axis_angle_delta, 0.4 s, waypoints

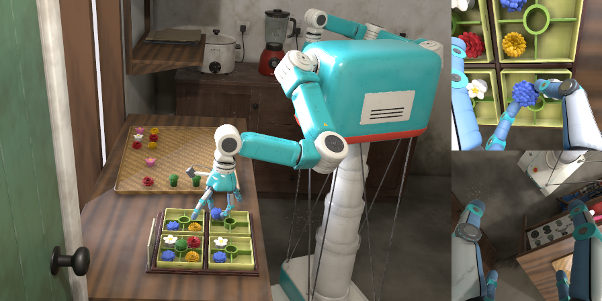R 353 21 280, 0 0 -100, 0 100 0, 126, tips 0 -73 123, 72 0 123, 0 72 123, -72 0 123. L -221 594 74, -2 10 -100, 90 43 2, 30, tips 0 22 123, 89 0 113, 0 -21 123, -90 0 113. Base. Camera -1272 978 792, 84 -32 -43, -33 -94 5

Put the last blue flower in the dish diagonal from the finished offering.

right position: 0.0 0.0 0.0
left position: -1.9 -0.4 -0.6; rotation: 0.19 0.53 0.82 0.8; gripper: 1.5; thumb: 0.0 -0.1 0.0; index: 0.0 0.0 0.0; middle: 0.0 0.3 -0.1; ring: 0.0 0.0 0.0
